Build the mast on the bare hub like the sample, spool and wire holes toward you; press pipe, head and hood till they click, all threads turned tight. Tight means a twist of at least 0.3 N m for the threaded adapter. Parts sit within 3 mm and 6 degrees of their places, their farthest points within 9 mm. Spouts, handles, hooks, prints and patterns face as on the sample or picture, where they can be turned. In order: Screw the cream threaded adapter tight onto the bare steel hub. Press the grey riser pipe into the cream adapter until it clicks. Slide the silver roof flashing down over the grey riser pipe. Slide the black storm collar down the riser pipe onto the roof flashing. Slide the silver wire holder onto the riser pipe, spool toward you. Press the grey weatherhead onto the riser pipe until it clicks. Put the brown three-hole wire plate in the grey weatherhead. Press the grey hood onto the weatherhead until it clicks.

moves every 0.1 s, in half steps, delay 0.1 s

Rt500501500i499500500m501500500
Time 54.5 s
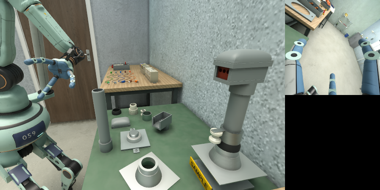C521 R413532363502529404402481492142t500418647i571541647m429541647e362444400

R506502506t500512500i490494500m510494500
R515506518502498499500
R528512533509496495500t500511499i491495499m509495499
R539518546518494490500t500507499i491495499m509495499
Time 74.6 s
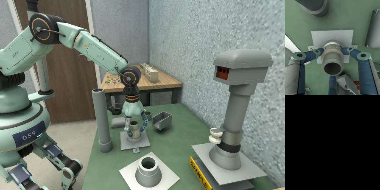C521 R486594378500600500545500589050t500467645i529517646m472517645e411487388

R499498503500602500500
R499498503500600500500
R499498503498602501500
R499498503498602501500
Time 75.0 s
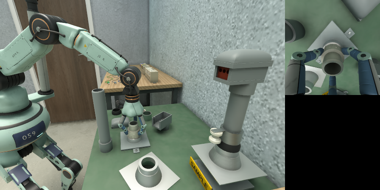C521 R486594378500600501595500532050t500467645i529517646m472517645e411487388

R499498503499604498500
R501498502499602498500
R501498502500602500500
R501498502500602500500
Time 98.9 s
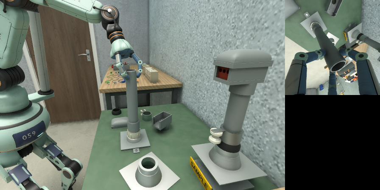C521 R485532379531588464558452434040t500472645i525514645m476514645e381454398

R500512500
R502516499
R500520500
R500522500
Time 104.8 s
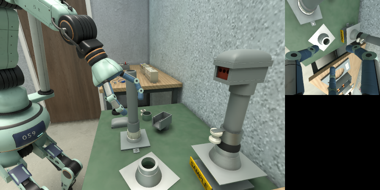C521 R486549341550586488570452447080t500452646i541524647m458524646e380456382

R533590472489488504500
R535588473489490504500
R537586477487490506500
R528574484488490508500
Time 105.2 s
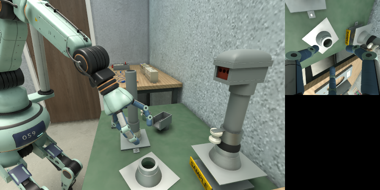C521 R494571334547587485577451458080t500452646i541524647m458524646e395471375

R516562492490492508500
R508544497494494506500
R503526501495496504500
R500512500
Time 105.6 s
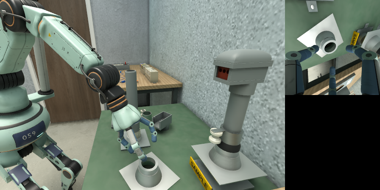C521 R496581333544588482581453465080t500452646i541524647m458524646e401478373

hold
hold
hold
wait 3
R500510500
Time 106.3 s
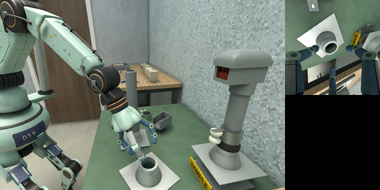C521 R496582333544588482581453465080t500452646i541524647m458524646e401478373

R500520500
R500534500501500502500
R500546500
R500550500
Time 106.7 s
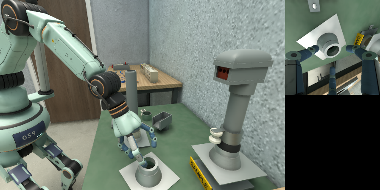C521 R496587333543588482581453465080t500452646i541524647m458524646e402481373

R500544500t500501500i499499500m501499500
R500534500t500507500i492495499m509495499
R500520500t500501500i499499500m501499500
R500508500t500510499i488493498m512493498
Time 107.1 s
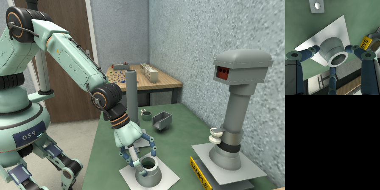C521 R496596333543589482581453465073t500455646i538522646m462522646e405486372

Rt500499500i502501500m498501500
Rt500504500i501501500m499501500
Rt500505500i490495499m510496499
Rt500518496i475486493m525487493
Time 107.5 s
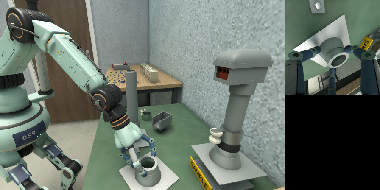C521 R496596333543588482581453465069t500460646i538521646m462521646e406486371

Rt500528490i462478483m538478483
Rt500495501i498501500m502501500
Rt500492503i498503501m502503501
Rt500490503
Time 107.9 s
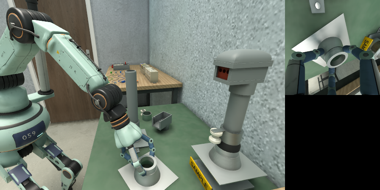C521 R496596333543589482581454465064t500463646i537519647m463519646e406486371

Ri496503500m503503501
Rt500499500m504501500
Rt500502499i495501499
Ri494500499m506500499
R500498500i494499499m506499499
R500488500i494499499
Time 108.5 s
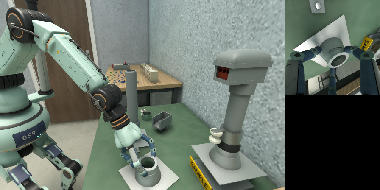C521 R496596333543588482581453465068t500460646i537522647m463522647e406486371

R500470500i493498499m507498499
R497440499503502501500
R496416499505504503500i492498499m508498499
R496400501506508506500m508498498
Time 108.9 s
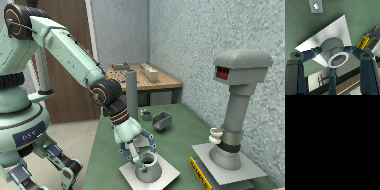C521 R496590333542589482581454464067t500460646i537521647m463521647e404483372

R493396504509510508500m509498498
R494396506509510508500i491498498m509498498
R494396508508510506500m509498498
R496396514508510506500i490498498m510498498
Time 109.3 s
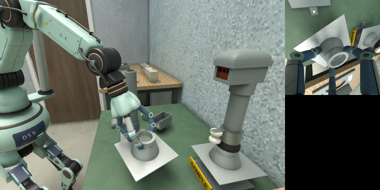C521 R494564334536592485581461456066t500460646i537520647m463520647e396472375

R495396516508510504500
R496396518505510503500i490498498
R497398522504512499500i489498498m511499498
R497400528503512497500
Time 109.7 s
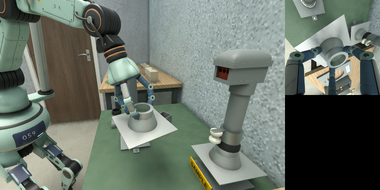C521 R493544338534593487578465449066t500460646i537520647m463520647e393467378

R494400534501510497500
R491406541499510496500i488499498m512499498
R490412552499512496500
R487426568497512497500m513499498
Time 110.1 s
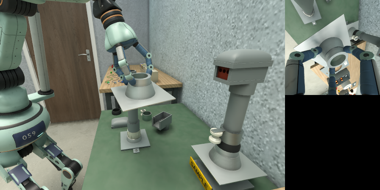C521 R492523345535593485573463442066t500460646i536520647m464520647e387461383

R482444580495512497500i487498498
R478468592491514499500
R474488599489514499500m513498498
R474508599490516501500i486499497m514498498
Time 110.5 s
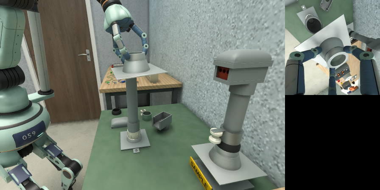C521 R488510362535591477566459437066t500460646i536520647m464520647e380454391

R476524592488516502500
R486540564491512503500
R492548532494508502500i486499497m515498497
R497544509i485499497
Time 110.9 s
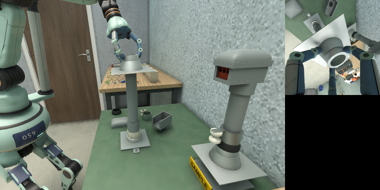C521 R483514381531589466559454434066t500460646i536520647m464520647e377451398

R498530501m516498497
R500512500
hold
R500500500i484499497m517498497
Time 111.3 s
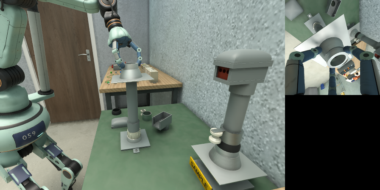C521 R483521382530589465558454433066t500460646i536520647m464520647e378452398

hold
hold
Rm518498496
hold
Ri483498497
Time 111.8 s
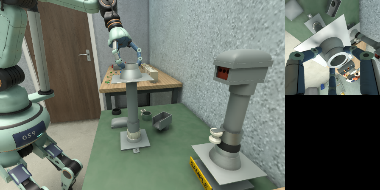C521 R483521382530589465558454433066t500460646i536520647m464520647e378452398

hold
Rm519497496
Ri482498497
hold
R499504498503500501500i481498496
R501506496503500503500
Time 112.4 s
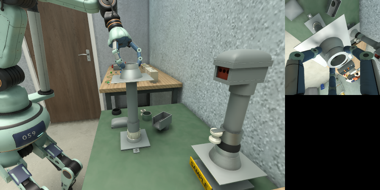C521 R483521382530589465558454433066t500460646i536520647m464520647e378452398

R501508496503500503500m519497496
R499510498
R500510500i480498495
R500510500m520498495
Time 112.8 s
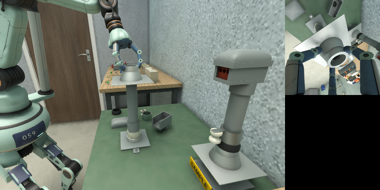C521 R483523381528590467559457432066t500460646i536520647m464520647e379452398

R500510500
R500510500i479498495
R501510502
R500510500i479497495
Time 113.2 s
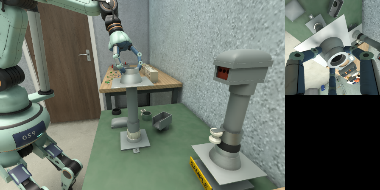C521 R483526381528590467559456432066t500460646i536520647m464520647e379453398

Rm521497495
Ri478497495
hold
Ri478497494
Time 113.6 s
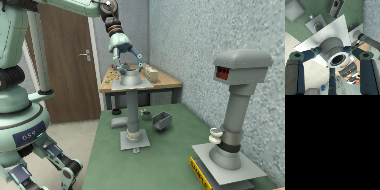C521 R483527381528590467559457432065t500460646i536520647m464520647e379453398

R501502502
R501512502i477497494
R500526500m522497494
R498548501499500498500
R498568501
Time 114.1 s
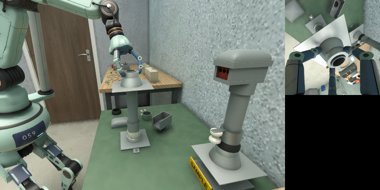C521 R483530381528590467559456432065t500460646i536520647m464520647e380453398

R498578501497500497500i477497494
R500580500m523497494
R501582502i476497494
R500582500
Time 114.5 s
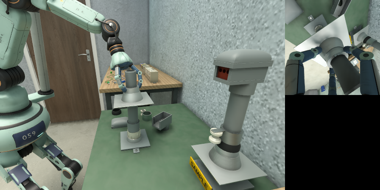C521 R483547381530589465558454433065t500460646i536520647m464520647e384456398

R498584501
R500584500m524497494
R500580500
R500572500i476496493
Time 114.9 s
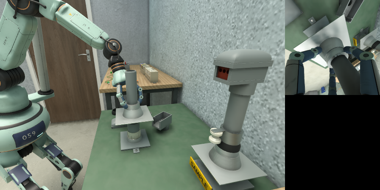C521 R483565381530589465558454433066t500460646i535521647m464521647e391461398

R500558500m524496493
R500542500m525496493
R500528500
R500518500i475496493
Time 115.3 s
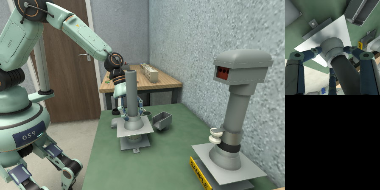C521 R483578381530589465558454433066t500460646i535521647m464521647e396466398

R500508500
Ri475495493m526496493
hold
Rm526495493
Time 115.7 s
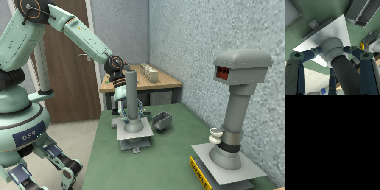C521 R483580381530589465558454433066t500460646i535521647m464521647e397467398

Rt500493500i480499494m521499494
Rt500482500i491505498m510505497
R498502501i494507498m508507498
Ri496507499m505507499
Ri498506499m503505499
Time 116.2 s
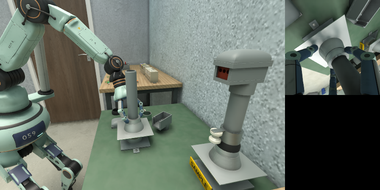C521 R483580381530589465558454433078t500446647i536524646m464524646e397467398

R502498499i500505500m501506500
Ri502506500m499506500
Ri505503501m495503501
Ri509500501m492500501
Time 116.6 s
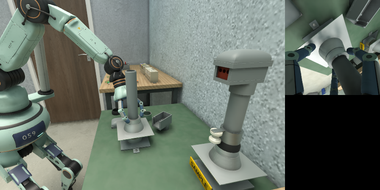C521 R483580381530589465558454433087t500442646i538531646m464532646e397467398

Ri510497500m489497500
Ri508497500m491497500
Rm494498500
hold
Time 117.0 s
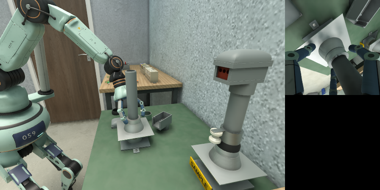C521 R483580381530589465558454433096t500442646i547529647m454529646e397467398

Rm498500500
Ri501500500
hold
R498500501
hold
R499500503
R499498503
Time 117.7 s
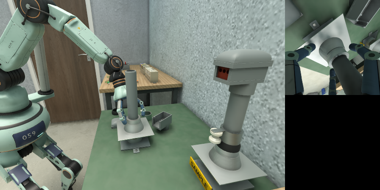C521 R483580382530589465558454433099t500442646i549529647m450529647e397467398

hold
R498498501
R498498501
R499498503
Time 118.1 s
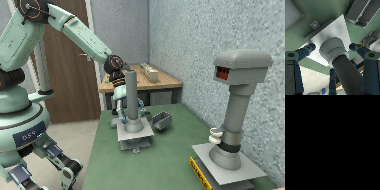C521 R482580382530589465558454433099t500442646i549529647m450529647e397467398

R499498503
hold
hold
hold
R495488504
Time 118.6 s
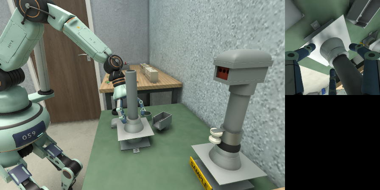C521 R482579382530589465558454433099t500442646i549529647m450529647e397466399

R491472511t500506500i496497500m504497500
R480450523500496500500
R472436535500492500500i496498500m504498500
R463448546501480502500i496498500m505498500
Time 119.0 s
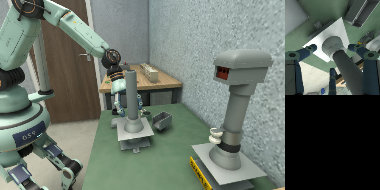C521 R479571386531589466559454434090t500447646i546526647m453526647e392462399

R461474553501470504500t500502500i496498500m505498500
R462490557501464504500t500504500i496498500m504498500
R463502554501462504500t500505500i495497500m505497500
R465510552499462504500t500516498i480489496m519489496
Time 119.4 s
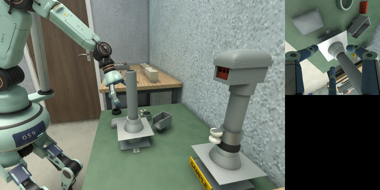C521 R471566398536589474574455449082t500451646i542524647m458524647e382455401

R468518551499464504500t500505500i493496499m507496499
R472526547498464507500t500498500i504502500m496502500
R474532547496464508500m490506502
R477534546497464509500
